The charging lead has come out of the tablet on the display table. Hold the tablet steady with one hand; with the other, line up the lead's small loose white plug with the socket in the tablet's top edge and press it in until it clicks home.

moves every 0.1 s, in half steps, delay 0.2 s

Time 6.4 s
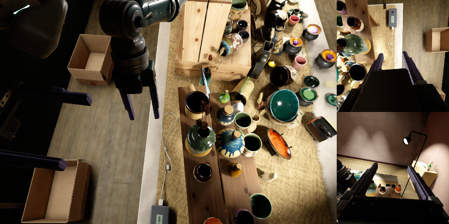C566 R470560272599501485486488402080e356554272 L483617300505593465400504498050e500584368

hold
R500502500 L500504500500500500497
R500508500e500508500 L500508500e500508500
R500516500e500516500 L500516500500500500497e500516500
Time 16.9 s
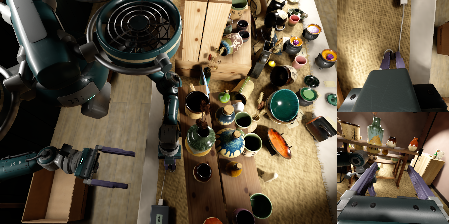C566 R470648272599501485486488402080e356642272 L496714283499595469400499500015e497669356

L504506500500500498493
hold
hold
L506504500500498498495
L506504500500498498495
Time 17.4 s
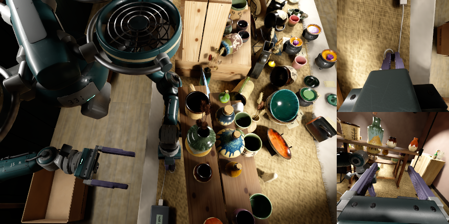C566 R470648272599501485486488402080e356642272 L496714283499595469400499500010e497669356

L506504500500500496495
L506506500500500496500
hold
hold
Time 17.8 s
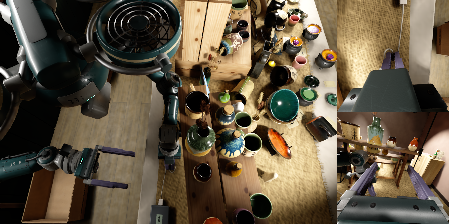C566 R470648272599501485486488402080e356642272 L496714283499595469400499500010e497669356

hold
L504500500500498496500
L504498500500500494500
L506498500500500492500
L508498500500500492500
L508500500500500492500
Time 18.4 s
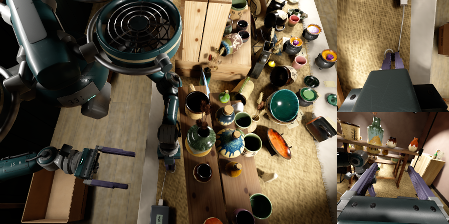C566 R470648272599501485486488402080e356642272 L497714283501595469400501500010e497669356

L506502500500500494510
L504502500500500496505
hold
hold
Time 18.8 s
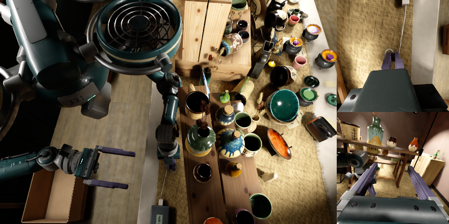C566 R470648272599501485486488402080e356642272 L498713283505595469400505500010e497669356

hold
L496506500
L498506500
hold
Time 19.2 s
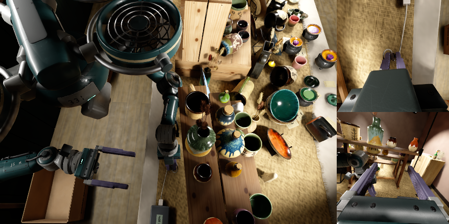C566 R470648272599501485486488402080e356642272 L498713283506595469400506500015e497669356

L496508500
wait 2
L500504500
L500500498500500500493
L502500498500500500493
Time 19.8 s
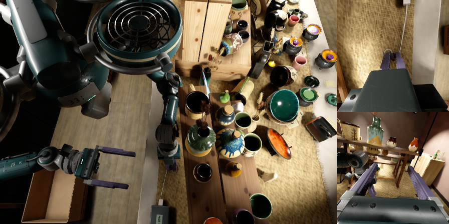C566 R471648272599501485486488402080e356642272 L498714283506595469400506500015e497669356

L500500498500500500493
hold
L502500500500500500495
L502500500500500500495
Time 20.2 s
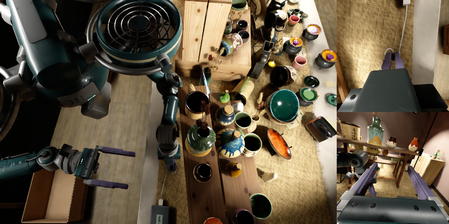C566 R470648272599501485486488402080e356642272 L498713283505595469400506500010e497669355

L502500500500500500495
hold
hold
hold
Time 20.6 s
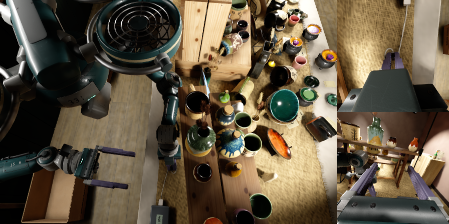C566 R470648272599501485486488402080e356642272 L498713283505595469400505500009e497668355

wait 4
L492496490492506502500
L484490476484512506500
L471480460472520510500
L461472447462526513500
L451462441450532515500
